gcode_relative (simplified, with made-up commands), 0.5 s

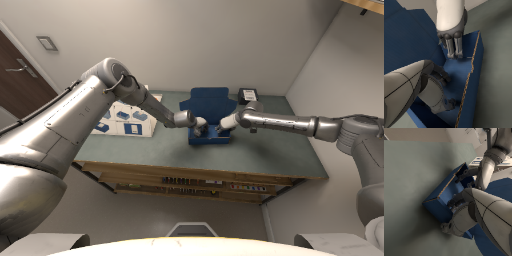R 657 -206 35, 34 -15 -93, -3 99 -17, 37, tips 16 33 134, 26 87 135, 7 85 135, -11 43 72. L 648 -53 18, 0 0 -100, -72 69 0, 46, tips 14 -23 133, 26 -88 135, 6 -82 135, -11 -44 70. Base. Head 0 50. Camera 130 -2 701, 64 0 -77, 0 -100 0

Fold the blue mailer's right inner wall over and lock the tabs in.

T1 G91 G1 X0.1 Y-0.3 Z1.6 A0.0 B0.0 C0.0 S32.7
T1 M100 (thumb) 0.6 3.8 0.0
T1 M100 (index) -0.6 1.0 0.0
T2 G91 G1 X0.0 Y0.0 Z0.0 A0.0 B0.0 C0.0 S49.8
